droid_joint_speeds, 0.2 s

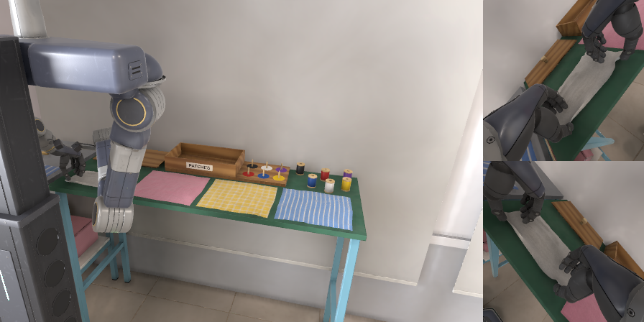R joints 80 -18 -118 100 -26 -72 15, 384 77 32, 0 0 -100, 94 34 0, 31, tips 15 24 125, 21 69 126, 4 70 126, -13 70 122, -27 72 109. L joints 12 -7 11 116 26 -81 -40, 384 249 33, 0 0 -100, -94 34 0, 30, tips 15 -24 124, 21 -69 126, 4 -69 126, -12 -70 122, -28 -72 109. Torso joints 597. Base. Camera -639 -610 631, 90 19 -40, 23 -97 4

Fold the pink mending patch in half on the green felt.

[-0.01, -0.06, 0.02, 0.23, -0.03, -0.20, -0.12, 0.68, 0.000, 0.000, 0.000, 0.000, 0.000, 0.000, 0.000, 0.000, 0.000, 0.000, 0.000, 0.000, 0.000, 0.000, 0.000, -0.03, 0.07, -0.04, 0.20, -0.07, -0.22, 0.19, 0.69, 0.000, 0.000, 0.000, 0.000, 0.000, 0.000, 0.000, 0.000, 0.000, 0.000, 0.000, 0.000, 0.000, 0.000, 0.000, 0.000, 0.000, 0.000, 0.00]
